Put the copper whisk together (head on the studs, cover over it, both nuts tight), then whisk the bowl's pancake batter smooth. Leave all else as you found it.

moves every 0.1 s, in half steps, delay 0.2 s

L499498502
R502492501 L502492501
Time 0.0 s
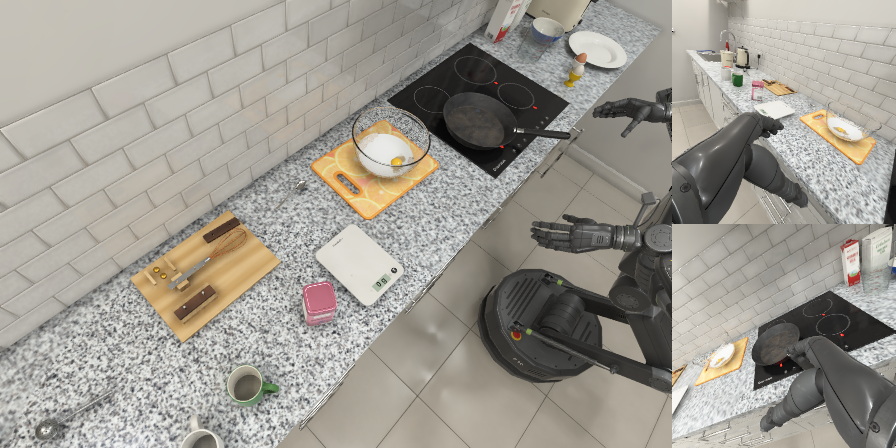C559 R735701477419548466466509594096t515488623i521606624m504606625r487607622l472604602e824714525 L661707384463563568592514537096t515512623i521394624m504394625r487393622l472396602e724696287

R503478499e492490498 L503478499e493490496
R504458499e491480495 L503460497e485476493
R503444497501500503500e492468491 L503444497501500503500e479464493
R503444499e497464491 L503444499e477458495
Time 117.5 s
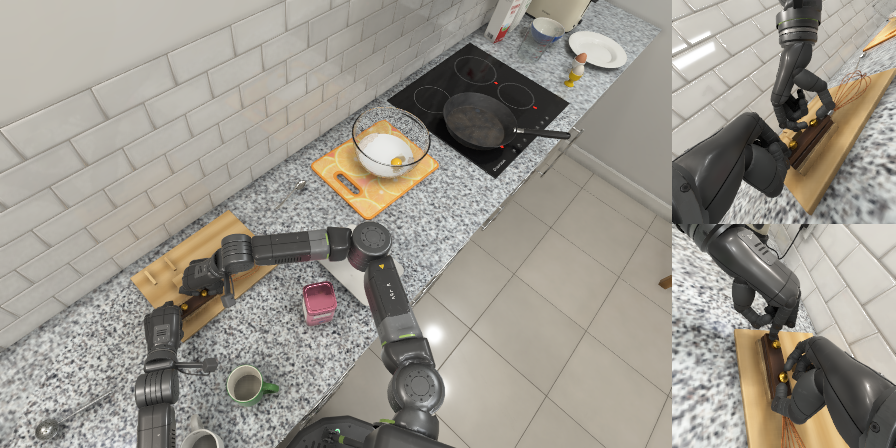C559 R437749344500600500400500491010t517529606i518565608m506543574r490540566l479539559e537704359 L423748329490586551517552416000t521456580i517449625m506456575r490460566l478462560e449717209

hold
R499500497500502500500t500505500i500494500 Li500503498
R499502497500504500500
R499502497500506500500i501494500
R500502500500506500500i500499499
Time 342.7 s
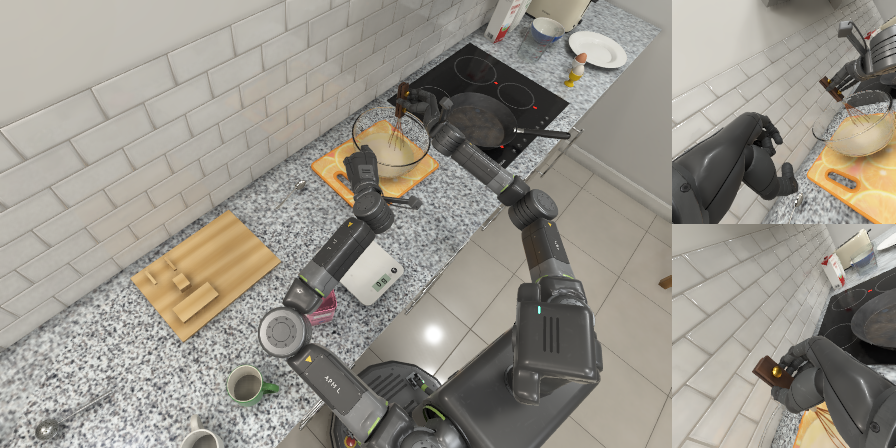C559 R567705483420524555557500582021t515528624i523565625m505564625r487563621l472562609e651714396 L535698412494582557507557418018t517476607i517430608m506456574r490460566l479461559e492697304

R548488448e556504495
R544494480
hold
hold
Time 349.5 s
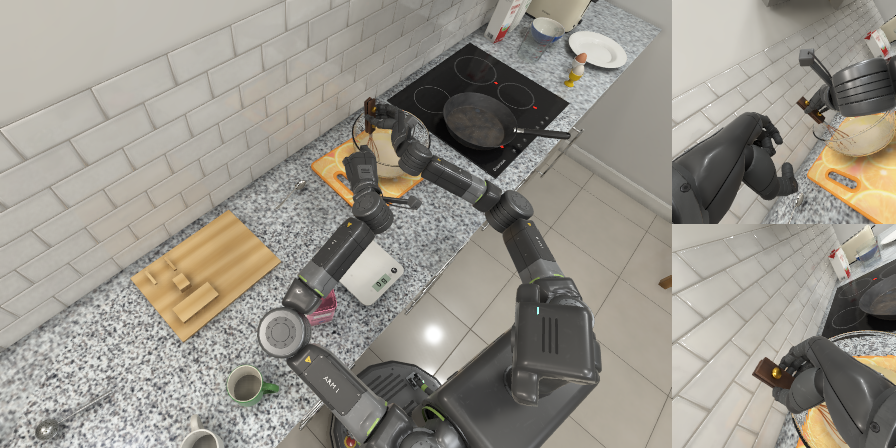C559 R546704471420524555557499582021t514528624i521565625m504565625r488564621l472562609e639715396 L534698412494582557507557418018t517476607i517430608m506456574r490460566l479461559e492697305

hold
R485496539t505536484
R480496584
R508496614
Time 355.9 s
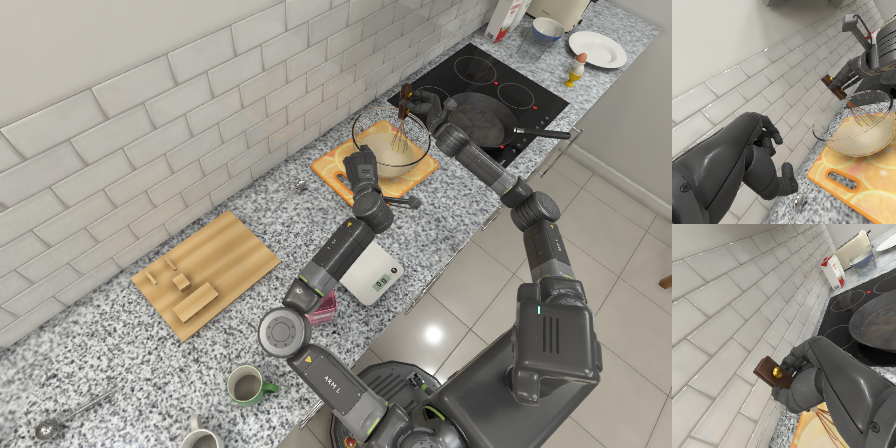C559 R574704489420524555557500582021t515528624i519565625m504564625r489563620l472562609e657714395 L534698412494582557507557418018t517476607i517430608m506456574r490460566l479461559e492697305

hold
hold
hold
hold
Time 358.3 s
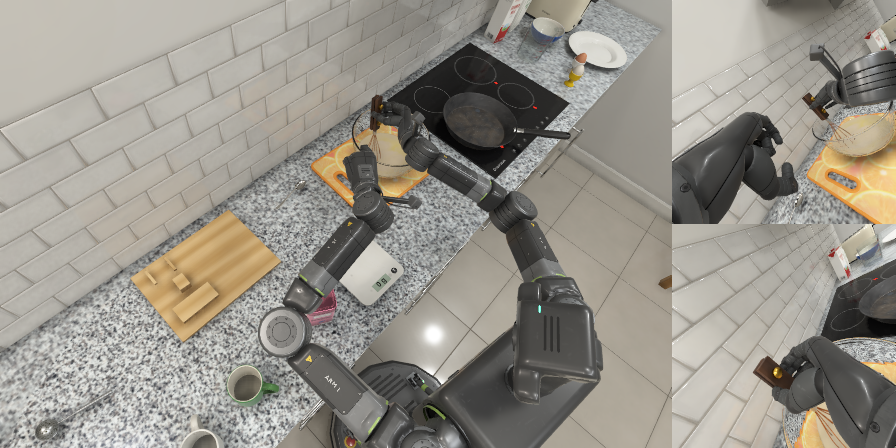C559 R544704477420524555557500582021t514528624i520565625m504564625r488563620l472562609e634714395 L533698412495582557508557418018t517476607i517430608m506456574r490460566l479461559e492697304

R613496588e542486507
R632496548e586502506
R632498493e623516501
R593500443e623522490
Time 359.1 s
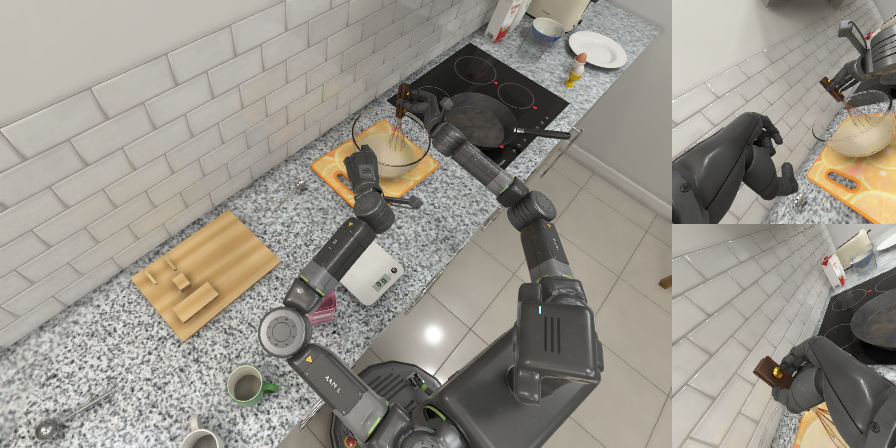C559 R565705482420524555557500582021t515528624i520565625m504564625r488563620l472562609e649716395 L535698412494582557507557418018t517476607i517430608m506456574r490460566l479461559e492697304

R604492457e609502488
R641494505e624494480
R629498557e594490481
R594496595e552486489
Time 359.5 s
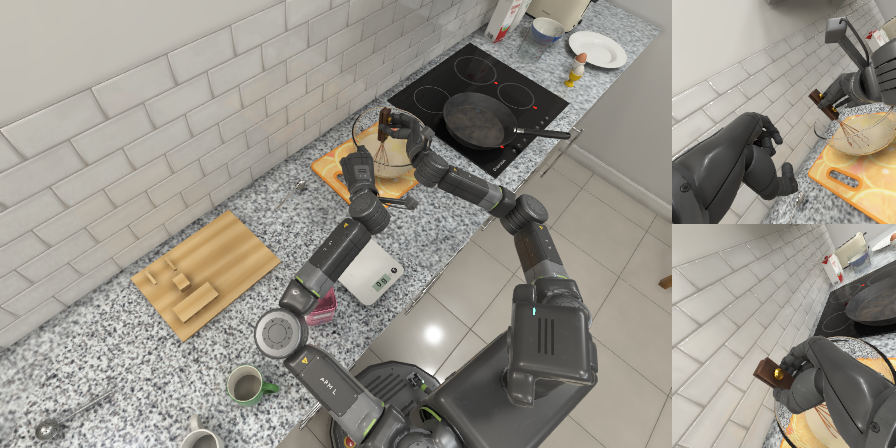C559 R563704463421524556557499582021t513528624i520565625m504565625r488564621l472562609e661717393 L533698412495582557507557418018t517476607i517430608m506456574r490460566l479461559e492697305

R539502615e492488504
R481504601e440494517
R362504511e371506524
R272498426e316510517
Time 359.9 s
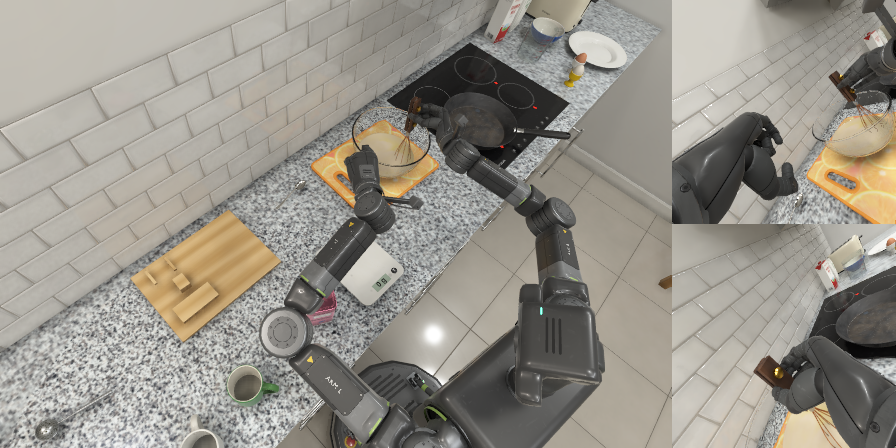C559 R579704481420524555557500582021t515528624i520565625m504564625r488562620l472562609e663715393 L534698412494582557507557418018t517476607i517430608m506456574r490460566l479461559e492697304

R288488441e322498507
R390484530e373478498
R505490604e442468498
R566494615e485470502
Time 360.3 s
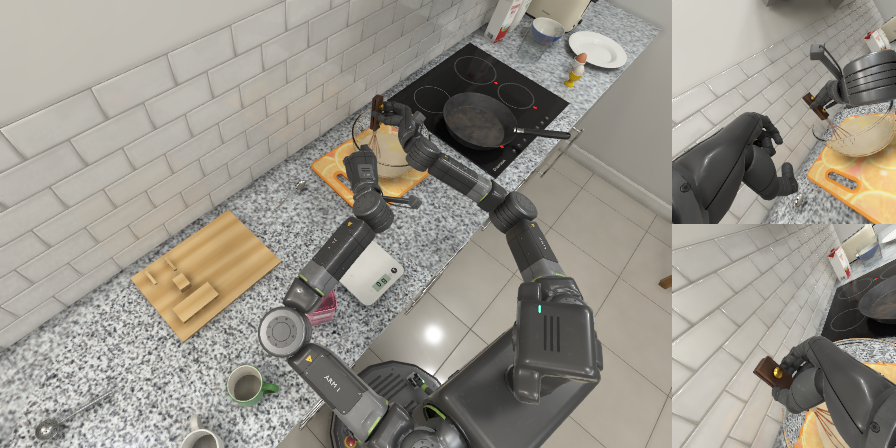C559 R544704477420524555557499582021t514528624i520565625m504564625r488563620l472562609e634715395 L533698412495582557508557418018t517476607i517430608m506456574r490460566l479461559e492697304

R613496588e540486506
R632498548e586502506
R630498495e623516501
R591500443e620524492
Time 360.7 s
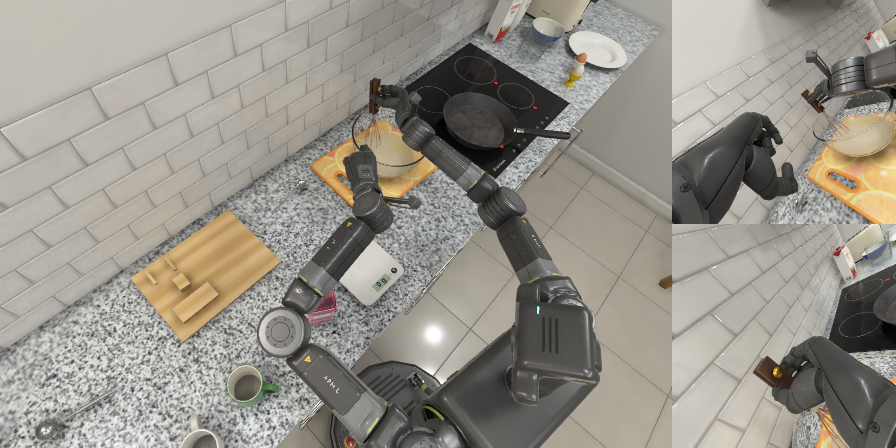C559 R557704496420524555557500582021t515528624i520565625m504564625r488563620l472562609e639712396 L534698412494582557507557418018t517476607i517430608m506456574r490460566l479461559e492697305

R457502369e536532492
R340498315e440528498
R364492325e448522500
R487488383e529512494
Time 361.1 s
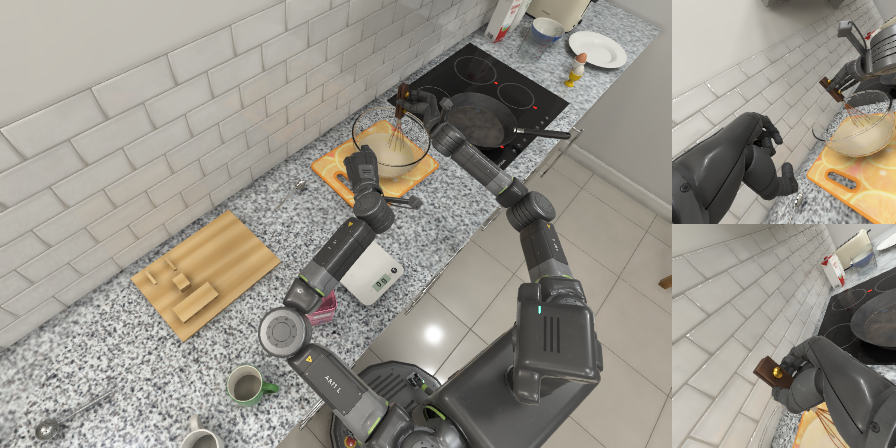C559 R565705482420524555557500582021t515528624i520565625m504564625r488563620l472562609e649717395 L535698412494582557507557418018t517476607i517430608m506456574r490460566l479461559e492697304

R603492459e607504488
R637496505e619494481
R620498559e587488483
R581498589e542488492
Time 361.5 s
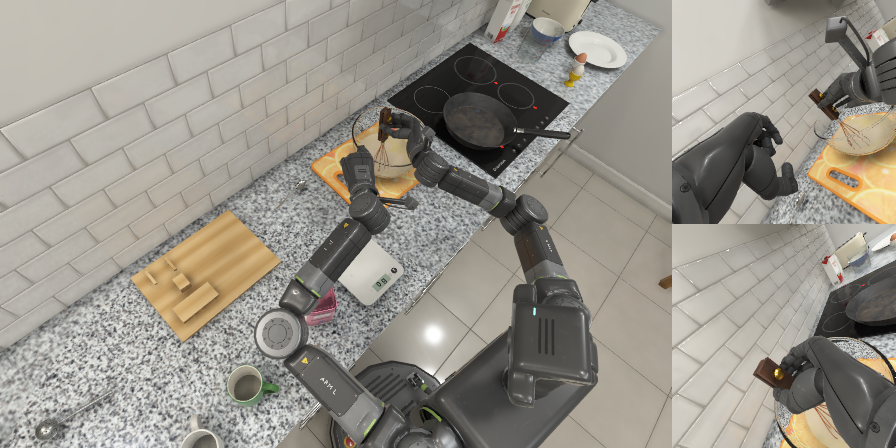C559 R563704463421524556557499582021t513528624i520565625m504565625r488564621l472562609e661718393 L533698412495582557508557418018t517476607i517430608m506456574r490460566l479461559e492697305

R538498571
R511496531
hold
hold
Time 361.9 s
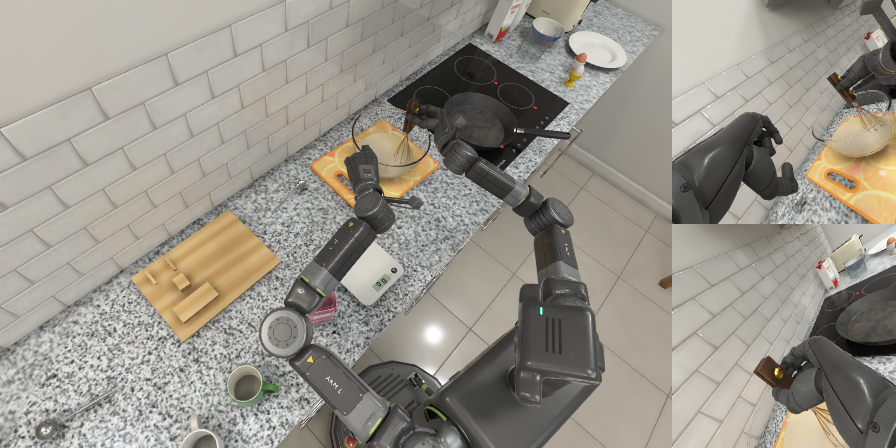C559 R577704476420524555556500583021t514528624i520565625m504564625r488563621l472562609e667716392 L534699412494582557508557418018t517476607i517430608m506456574r490460566l479461559e492697305

R503494497
hold
R497498522
R495502563
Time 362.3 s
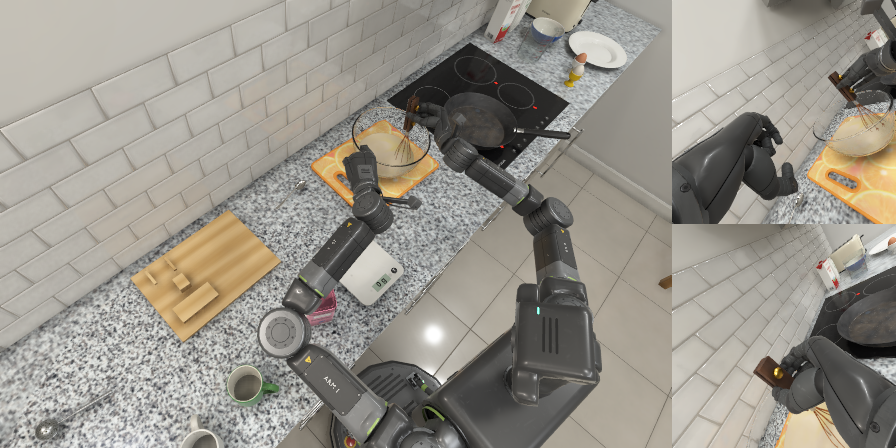C559 R578704476420524555557500582021t514528624i520565625m504564625r488563621l472562609e667716392 L534698412494582557507557418018t517476607i517430608m506456574r490460566l479461559e492697305

R430504541e417500518
R315502456e347506519
R270494423e318502512
R333486485e344486501
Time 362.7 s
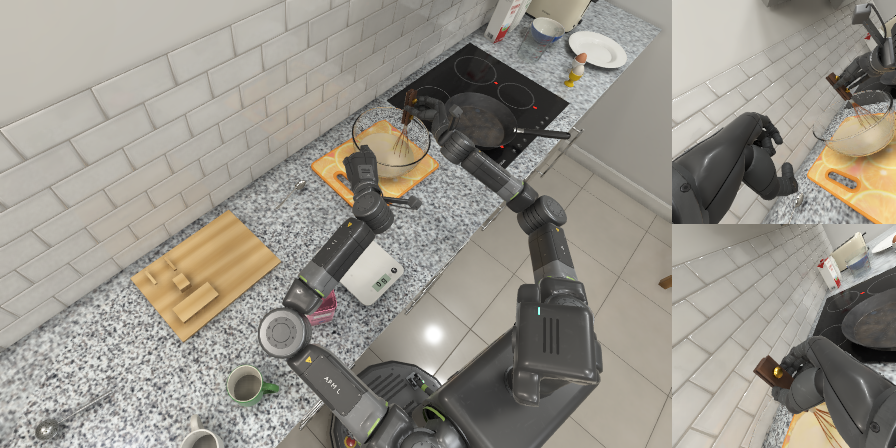C559 R571705484420524555557500582021t515528624i520565625m504564625r488563620l472562609e652716395 L534698412494582557507557418018t517476607i517430608m506456574r490460566l479461559e492697305

R452486573e411472497
R538492613e465468499
R592496600e515478505
R625496569e565492508
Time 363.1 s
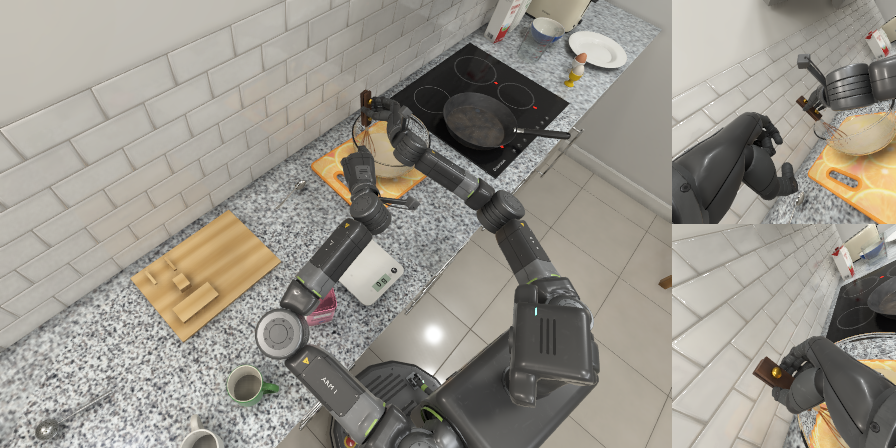C559 R544704485420525555557499582021t514528624i520565625m504564625r488563620l472562609e631713395 L533698412495582557508557418018t517476607i517430608m506456574r490460566l479461559e492697305

R634498521
R622498471
R530502405e587528492
R385500334e478530497
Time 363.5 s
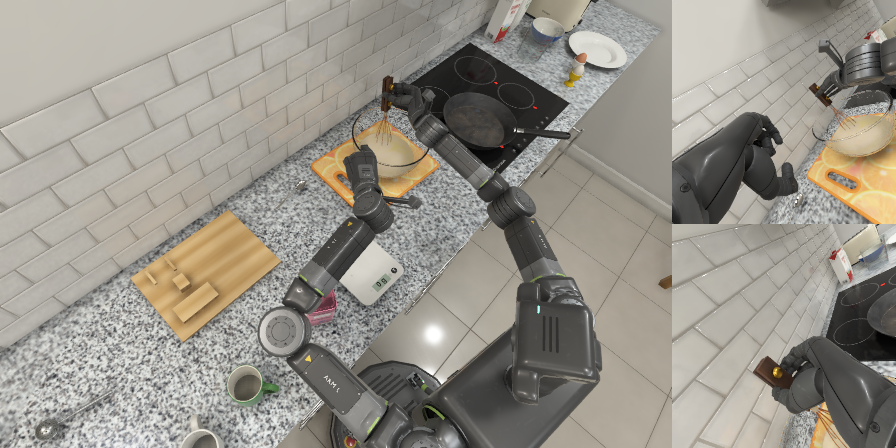C559 R567704496420524555557500582021t515528624i520565625m504564625r488563620l472562609e649714396 L534698412494582557507557418018t517476607i517430608m506456574r490460566l479461559e492697305

R335496312e430526501
R420490349e484518497
R554490423e574506492
R627494482e621498484
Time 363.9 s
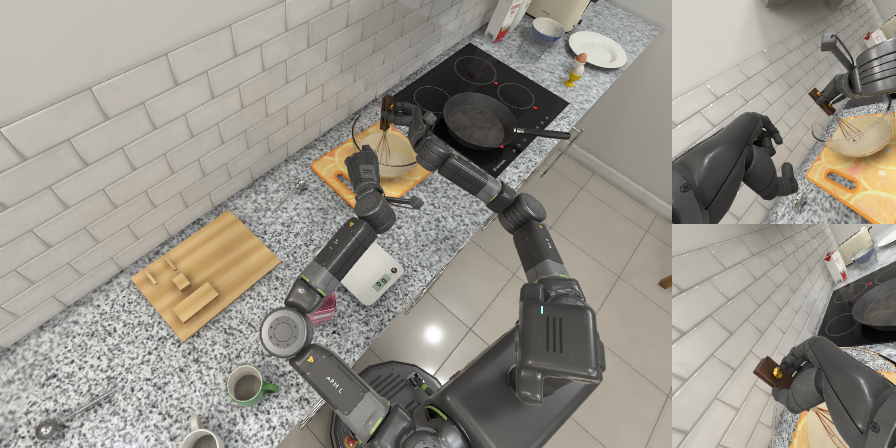C559 R552705468420524555557500582021t514528624i520565625m504564625r488563620l472562609e646718395 L533698412494582557508557418018t517476607i517430608m506456574r490460566l479461559e492697304

R637496533t506536485e611492481
R614496578e576486484
R567500605e522488496
R520500617e467490511
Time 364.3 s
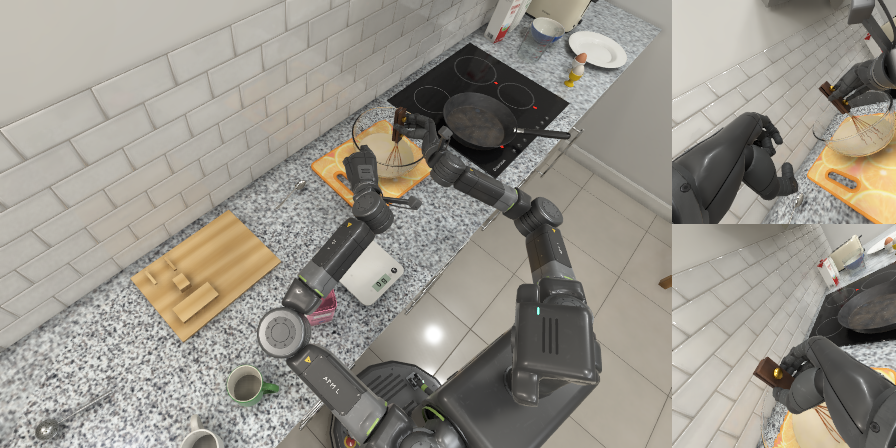C559 R573704467420524555557500582021t514528624i520565625m504565625r488564621l472562609e667717392 L535698412494582557507557418018t517476607i517430608m506456574r490460566l479461559e492697305

R424502560e405498522
R303502459e336510522
R267494422e314506512
R333486483e344486501
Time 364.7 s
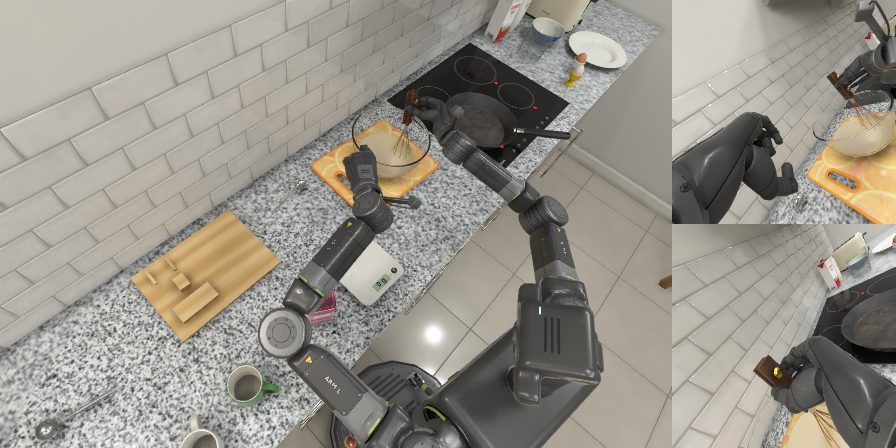C559 R571705484420524555557500582021t516528624i520565625m504564625r488562620l472562609e652717395 L534698413494582557507557418018t517476607i517430608m506456574r490460566l479461559e492697304

R452486573
R535492614
R590496602
R623496568e565490508
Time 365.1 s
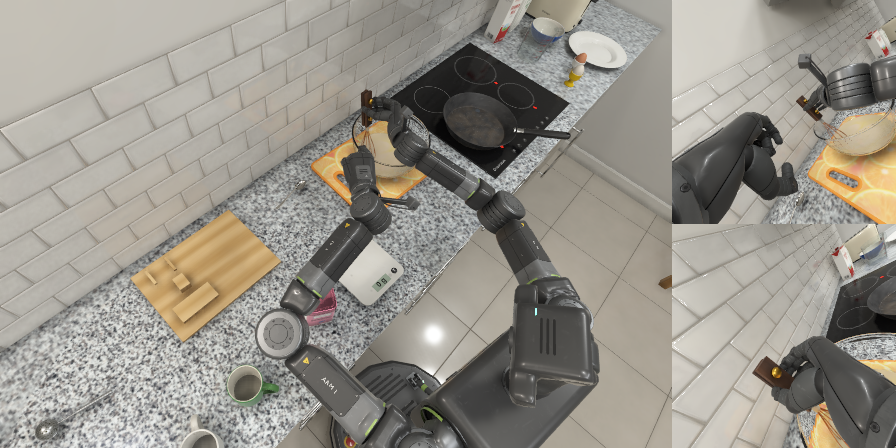C559 R544704485420524555557499582021t515528624i520565625m504564625r488562620l472562609e631713395 L533698412495582557508557418018t517476607i517430608m506456574r490460566l479461559e492697305

R632496519
R621498469
R528502404
R380500334e474530496
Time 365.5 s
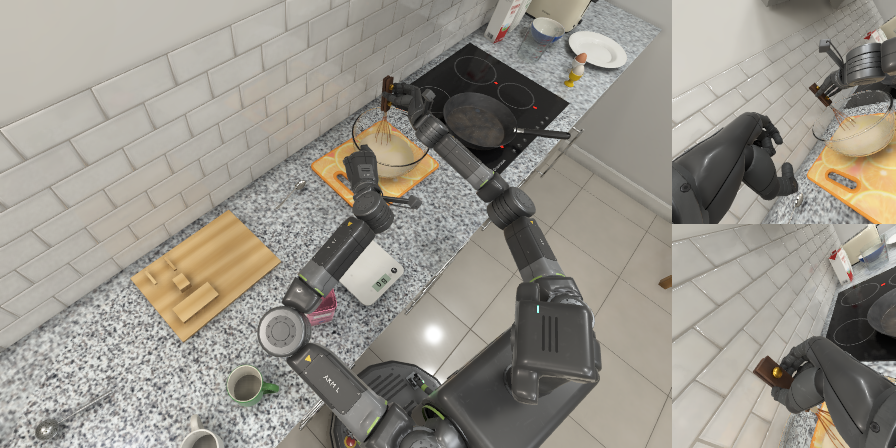C559 R567704496420524555557500582021t515528624i520565625m504564625r488562620l472562609e649714396 L534698412494582557507557418018t517476607i517430608m506456574r490460566l479461559e492697305

R333496313e430524501
R420488349e484514499
R554488423e574508492
R627492482e621498484
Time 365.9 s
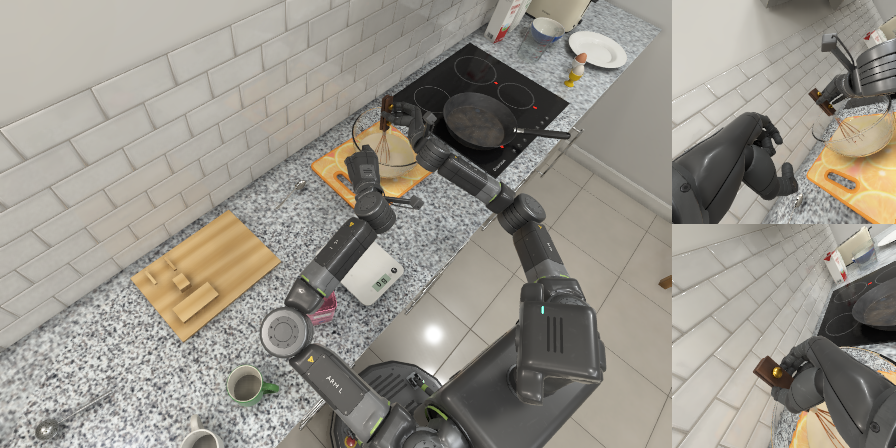C559 R552705468420524555557499582021t515528624i520564625m504564625r488563620l472562609e646719395 L533698412494582557508557418018t517476607i517430608m506456574r490460566l479461559e492697304

R635496532e609490480
R614496578e576486484
R566500605e522488496
R520504617e469490511
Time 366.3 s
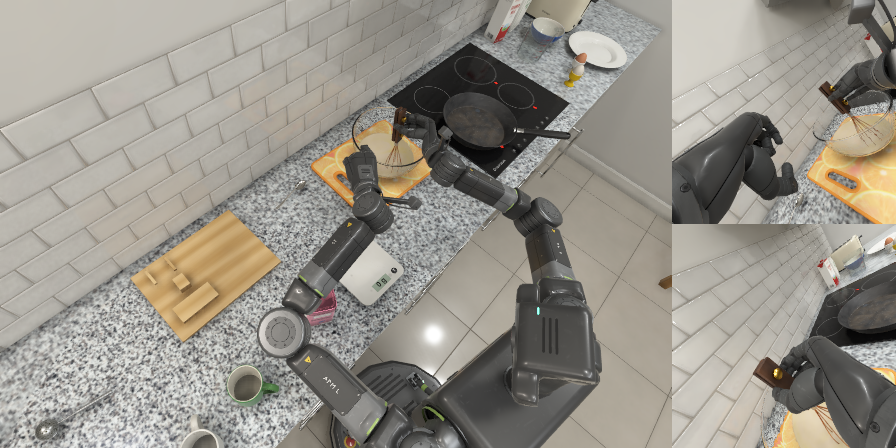C559 R573704467420524555557500582021t514528624i520564625m504564625r488563621l472562609e667717392 L535698412494582557507557418018t517476607i517430608m506456574r490460566l479461559e492697305

R424502560e405500522
R303500459e336510522
R265494422t502537483i500478491m500492496r500497499e312506512
R335486484e344484501
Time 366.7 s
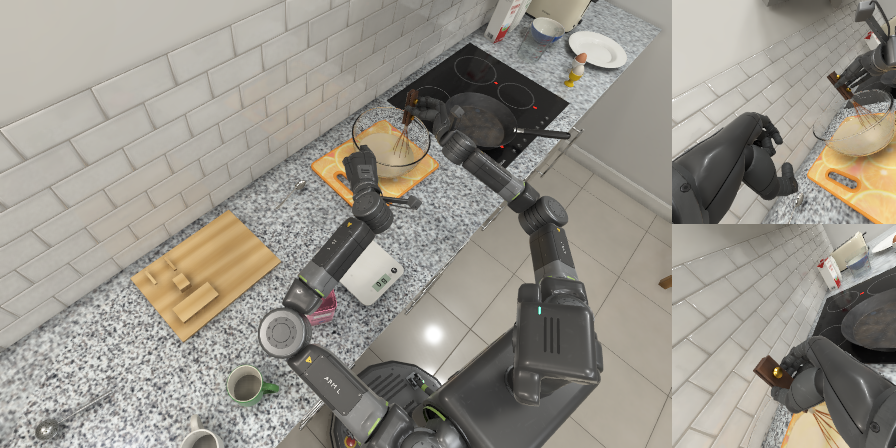C559 R571705484420524555557500582021t516528624i520565625m504564625r488562620l472562609e652717395 L534699413494582557507557418018t517476607i517430608m506456574r490460566l479461559e492697305

R457486570
R542490608
R567496586
R547496544
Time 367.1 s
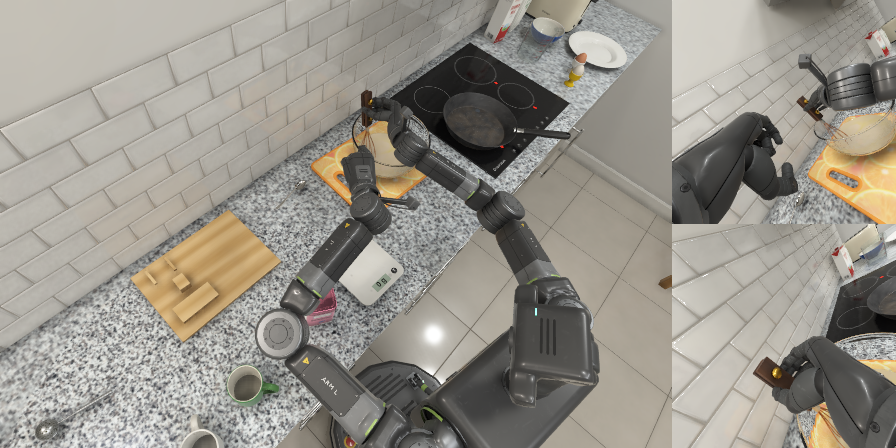C559 R545704484420524555557499582021t514528624i519565625m504564624r488563620l472562609e632714395 L533698412495582557508557418018t517476607i517430608m506456574r490460566l479461559e492697305

R512492508
hold
hold
hold
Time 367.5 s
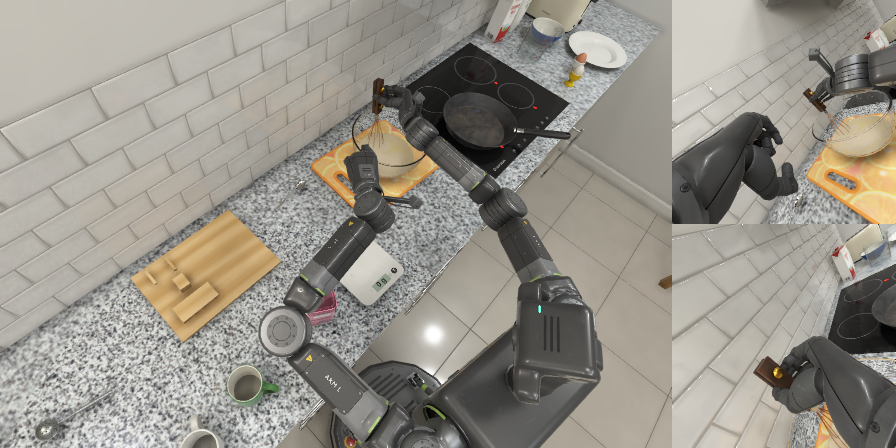C559 R553704493420524555557500582021t514528624i519565625m504564624r488563620l472562609e633713395 L534698412494582557507557418018t517476607i517430608m506456574r490460566l479461559e492697305

hold
R503498499
R501500498
hold
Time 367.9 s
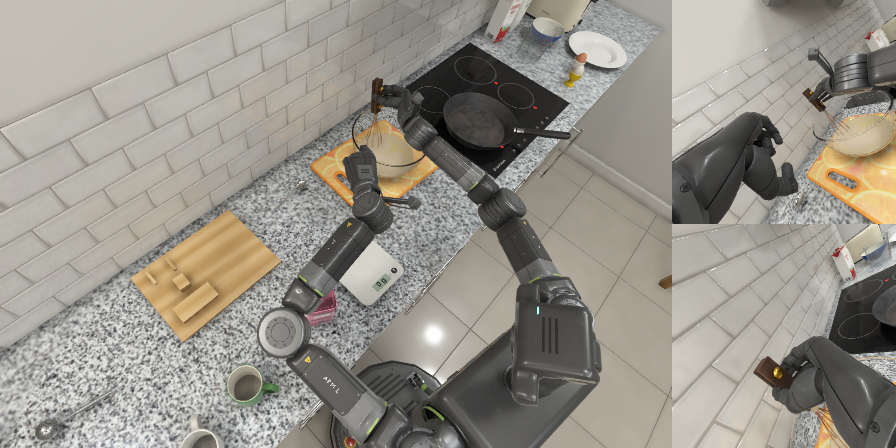C559 R552704493420524555557500582021t514528624i519565625m504564624r488563620l472562609e633713395 L534698412494582557507557418018t517476607i517430608m506456574r490460566l479461559e492697305

hold
hold
hold
hold
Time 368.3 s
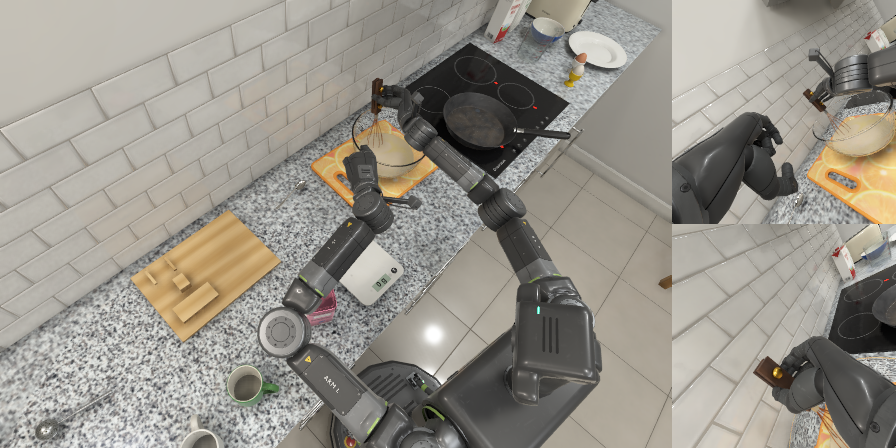C559 R552704493420524555557500582021t514528624i519565625m504564624r488563620l472562609e633713395 L534698412494582557507557418018t517476607i517430608m506456574r490460566l479461559e492697305

R548496513e534496505
R598496522e573500506
R628498500e615512501
R592502447e616522492
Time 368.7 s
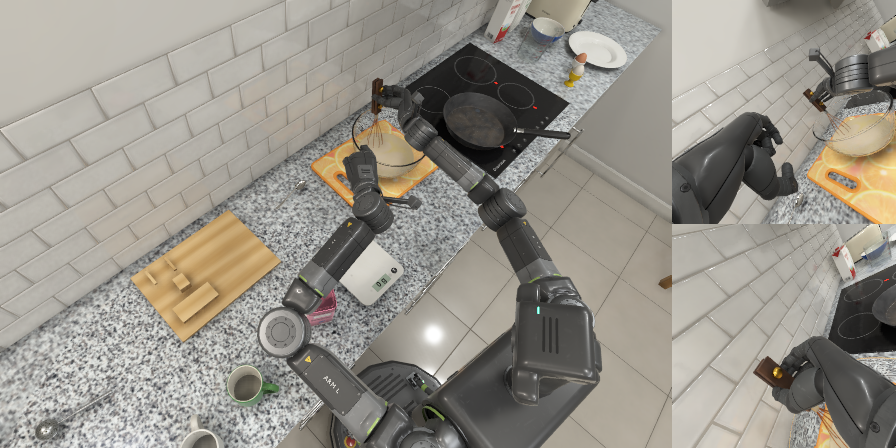C559 R557705495420524555557500582021t514528624i518565625m504564624r488563620l472562609e639713396 L533698412495582557508557418018t517476607i517430608m506456574r490460566l479461559e492697305

R459504370e536530492
R340500315e440532498
R361492322e446526500
R487488383e529514494
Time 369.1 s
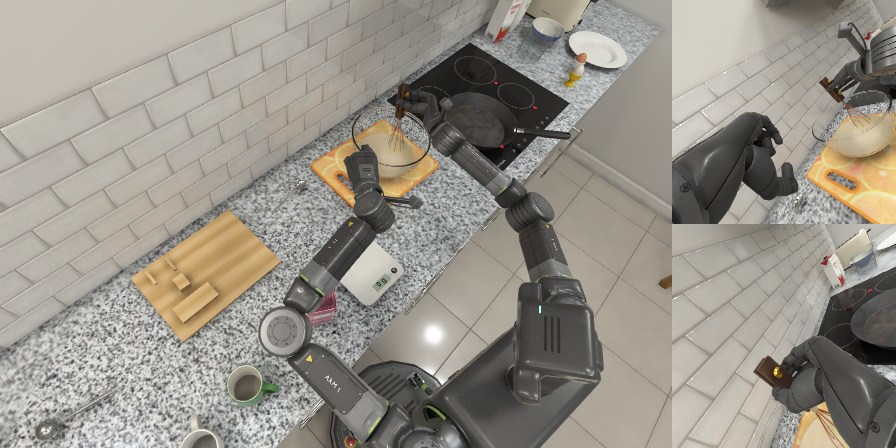C559 R565705482420524555557500582021t514529624i518565625m504565624r488563620l472562609e648718395 L535698412494582557507557418018t517476607i517430608m506456574r490460566l479461559e492697304

R602490457e607502488
R639496506e621494482
R629498557e596488482
R594498593e551484491
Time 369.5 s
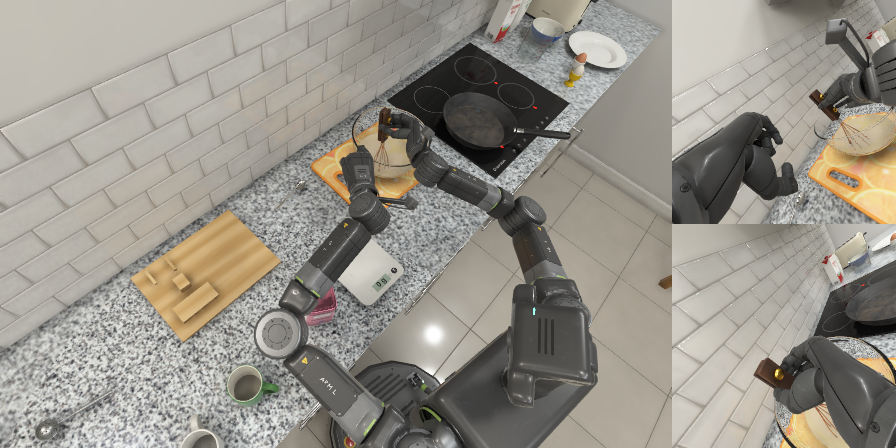C559 R563704463420524556557499582021t512528624i519565625m504565624r487565621l472562609e660719393 L533698412495582557507557418018t517476607i517430608m506456574r490460566l479461559e492697305

R542502614
R481502601
R362504513e369506524
R272498426e319508516
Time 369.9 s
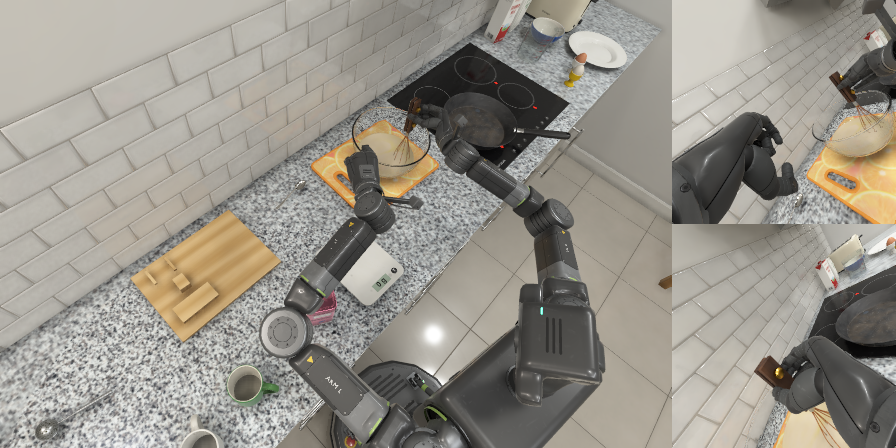C559 R579705481420524555557500582021t515529624i518565625m504564624r488562620l472562609e662717393 L534698412494582557507557418018t517476607i517430608m506456574r490460566l479461559e492697304

R288490441e324496505
R390484530e371476497
R503490604e440466498
R566494615e485468502
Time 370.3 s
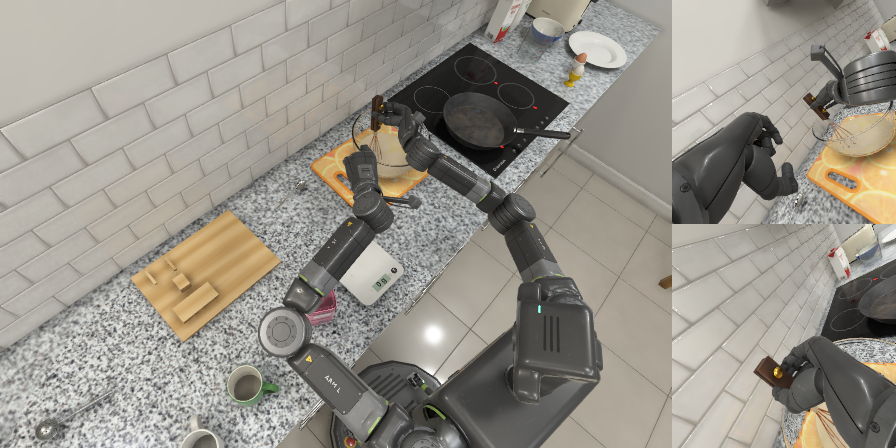C559 R544705477420524555557500582021t514529624i518565625m504565624r488563620l472562609e633716395 L533698412495582557508557418018t517476607i517430608m506456574r490460566l479461559e492697304

R611496587e542484507
R632496548e586502508
R630498493t503536484m501492498e623520501
R591500443e620526492
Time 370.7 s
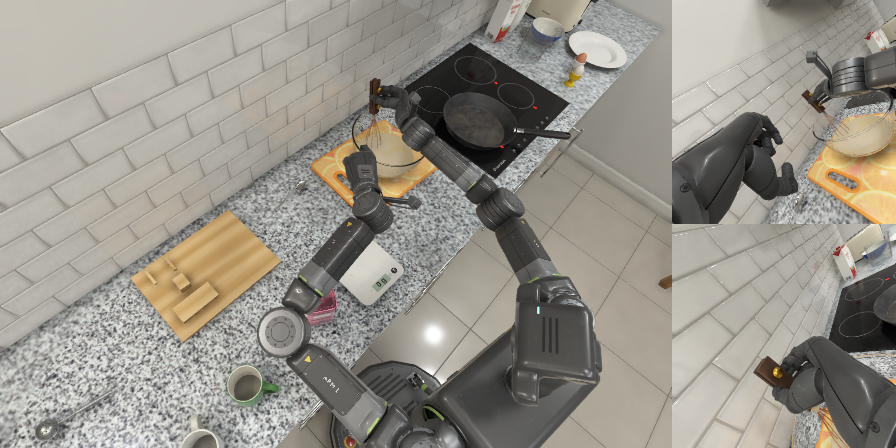C559 R557705496420524555557500582021t514529624i518565625m504565624r488563620l472562609e639713396 L534698412494582557507557418018t517476607i517430608m506456574r490460566l479461559e492697305

R457502369e536532492
R340500315e438532497
R364492325e446526498
R487488383e529514494
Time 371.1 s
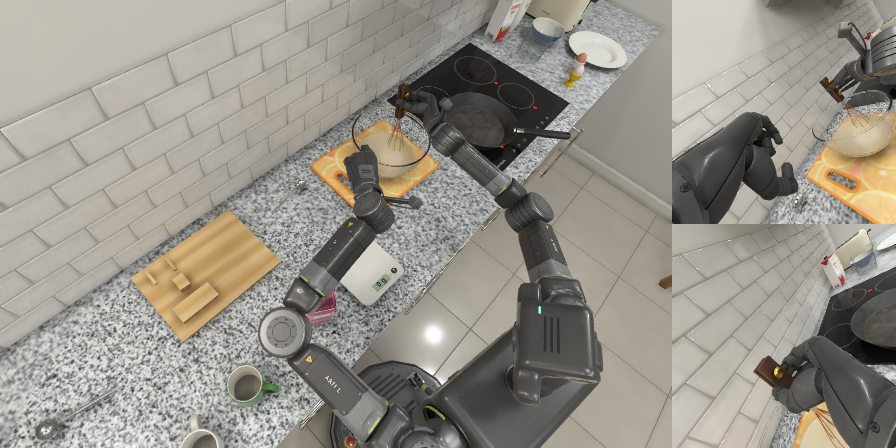C559 R565705482420524555557500582021t514529624i518565625m504565625r488564621l472562609e648718395 L535698412494582557507557418018t517476607i517430608m506456574r490460566l479461559e492697304

R602492457e606502489
R639496506t507535485m500490497e623494482
R629498557e596488482
R594498593e552486489
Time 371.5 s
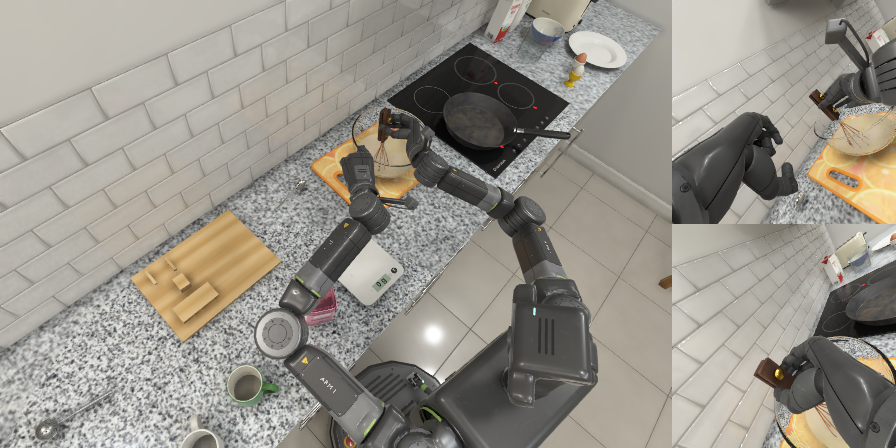C559 R563704463421524556557499582021t512529624i519565625m504565625r487565621l472562609e660719393 L533698412495582557508557418018t517476607i517430608m506456574r490460566l479461559e492697305

R542502614e494486505
R483500601
R362502513
R269498427e315512515
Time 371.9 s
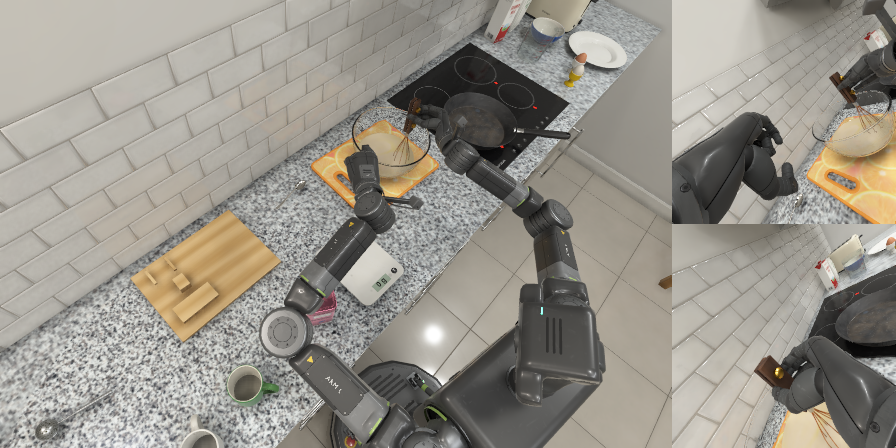C559 R579705481420524555557500582021t515528624i518565625m504564625r488562620l472562609e663717393 L534698412494582557507557418018t517476607i517430608m506456574r490460566l479461559e492697304

R289490444e324496505
R392484531t502536484i502477491e375470498
R505490602e441466500
R564496615e484468503
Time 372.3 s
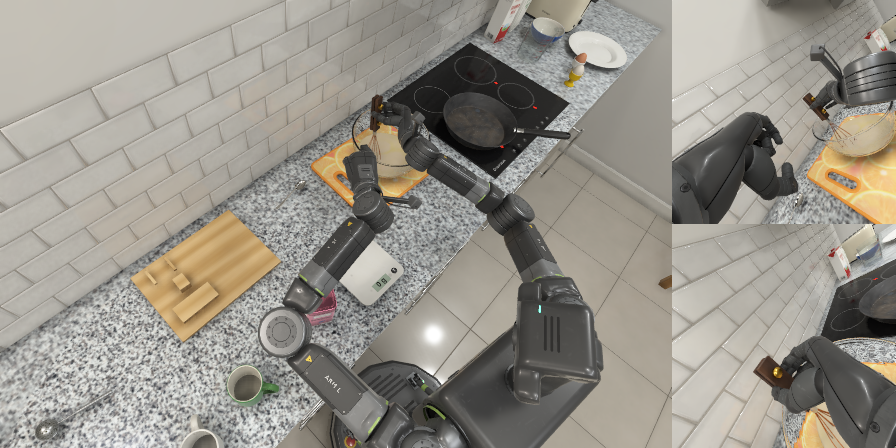C559 R544705477420524555557499582021t514528624i519565625m504564625r488563620l472562609e633716395 L533698412495582557508557418018t517476607i517430608m506456574r490460566l479461559e492697304

R609498587i498479492m500491496e539486508
R630496547e586502506
R632498493e623518501
R591500443e620526492
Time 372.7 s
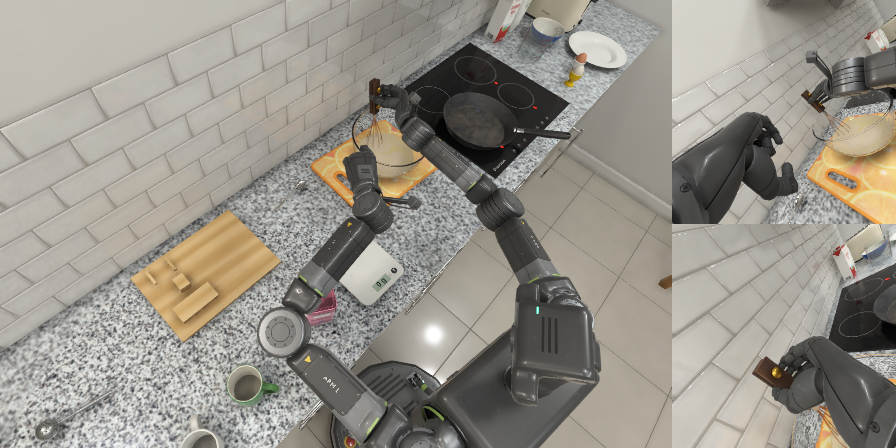C559 R557705496420524555557500582021t515528624i521565625m504564625r488563620l472562609e639713396 L534698412494582557507557418018t517476607i517430608m506456574r490460566l479461559e492697305

R457502369i500477491e536532492
R340500317e436532497
R364492331e444524499
R483488394e520514496
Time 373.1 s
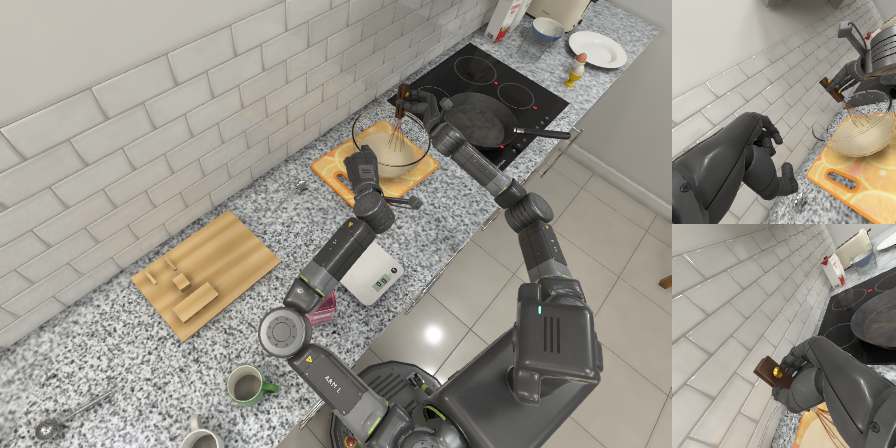C559 R565705482420524555557500582021t514528624i519565625m503565625r487563621l472562609e648718395 L535698412494582557507557418018t517476607i517430608m506456574r490460566l479461559e492697304

R551492457
R538494485
hold
Rt506535484
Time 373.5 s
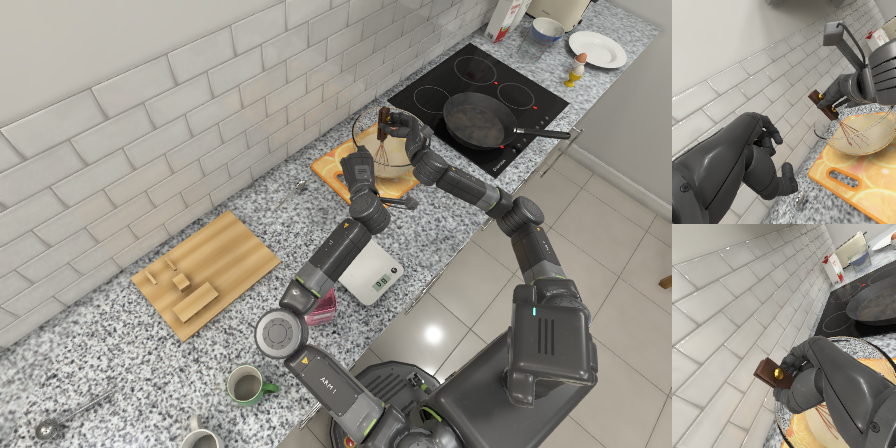C559 R558704463420524556557499582021t512529624i519565625m503565625r487565621l472562609e652720394 L534698412495582557507557418018t517476607i517430608m506456574r490460566l479461559e492697305

hold
hold
hold
R499496496
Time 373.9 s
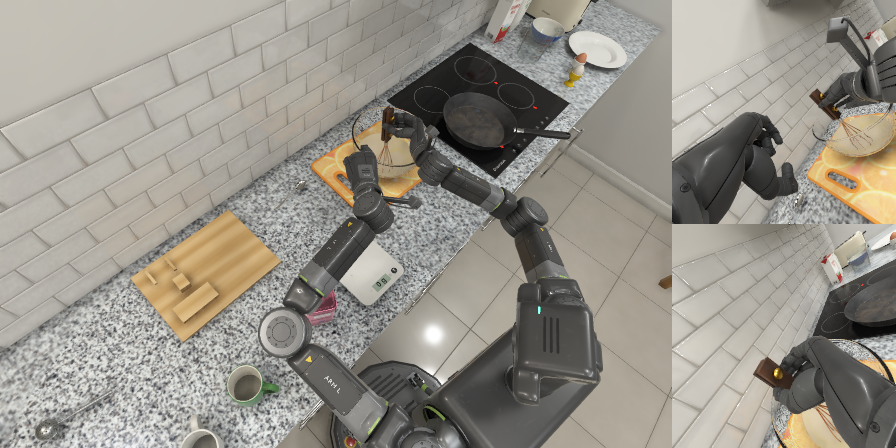C559 R558704464420524555557500582021t513528624i519565625m503565625r487565621l472562609e652720394 L533698412494582557508557418018t517476607i517430608m506456574r490460566l479461559e492697305

hold
hold
hold
hold
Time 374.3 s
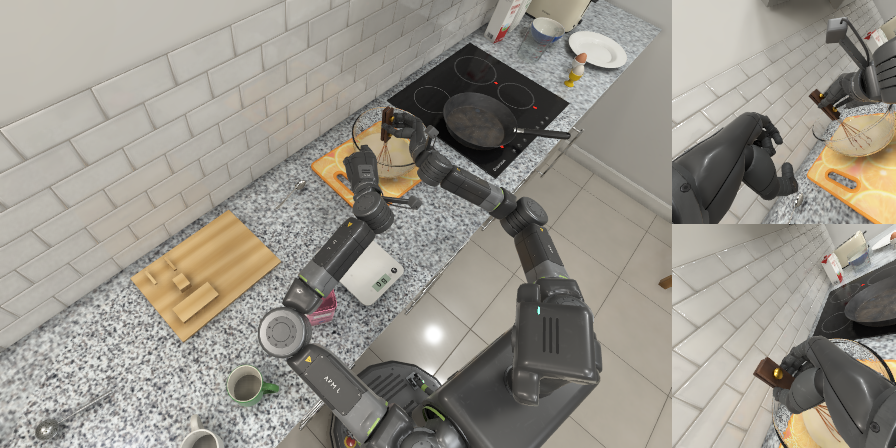C559 R558704463420524555557500582021t513528624i519565625m503565625r487565621l472562609e652720394 L534698412494582557507557418018t517476607i517430608m506456574r490460566l479461559e492697305

hold
hold
Rt507536485i501478492
hold
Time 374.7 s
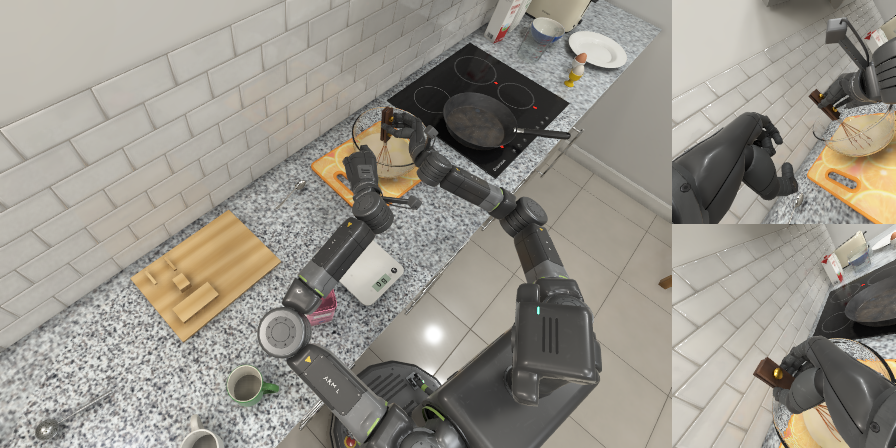C559 R558704463420524555557500582021t513528624i519565625m503565625r487565621l472562609e652720394 L534698412494582557507557418018t517476607i517430608m506456574r490460566l479461559e492697305

hold
hold
hold
hold
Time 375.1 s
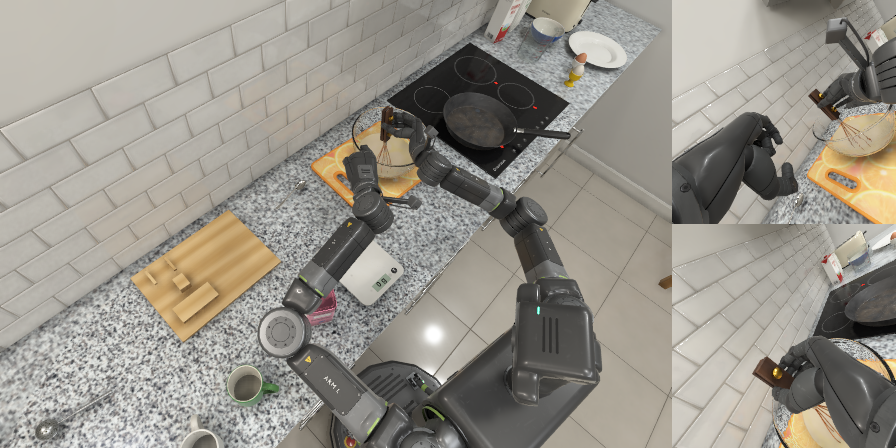C559 R558704463420524555557500582021t515528624i522565625m504565625r488564621l472562609e652720394 L534698412494582557507557418018t517476607i517430608m506456574r490460566l479461559e492697305

hold
hold
hold
hold
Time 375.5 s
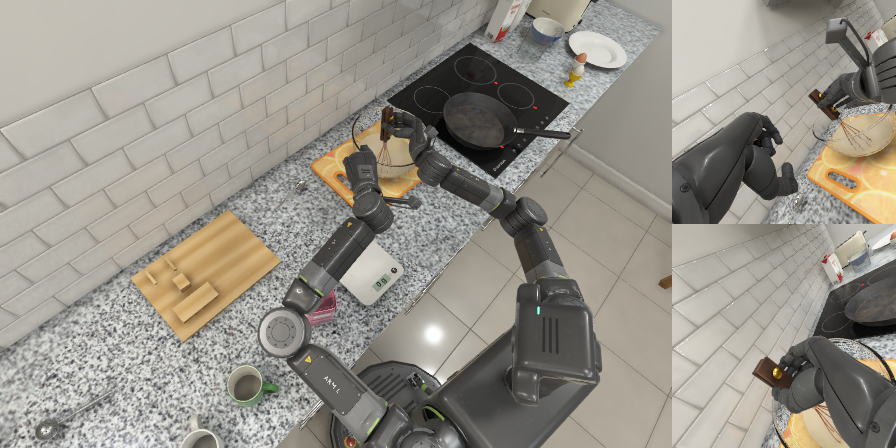C559 R558704463420524555557500582021t515528624i522565625m504565625r488564621l472562609e652720394 L534698412494582557507557418018t517476607i517430608m506456574r490460566l479461559e492697305

hold
R532494491
R566494491
R591498516
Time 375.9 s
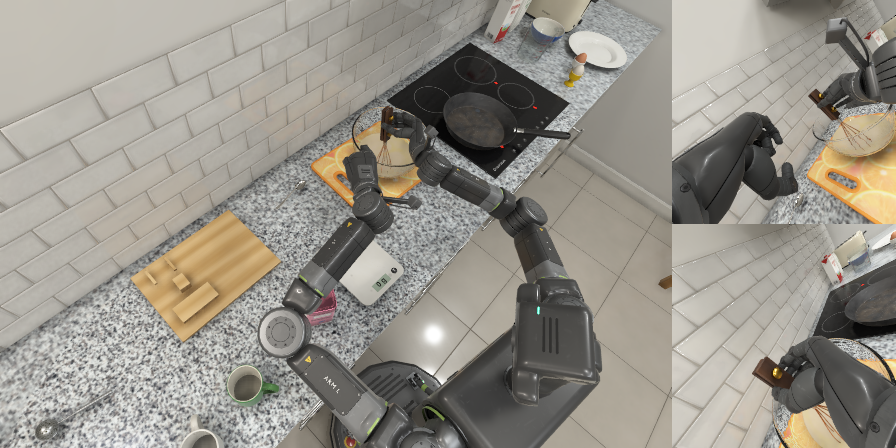C559 R558704463420524555557500582021t515528624i522565625m504565625r488564621l472562609e653720394 L534698412494582557507557418018t517476607i517430608m506456574r490460566l479461559e492697305

R581500549e562490488
R518502571e492490504
R441500574e421490517
R389498572e369490522
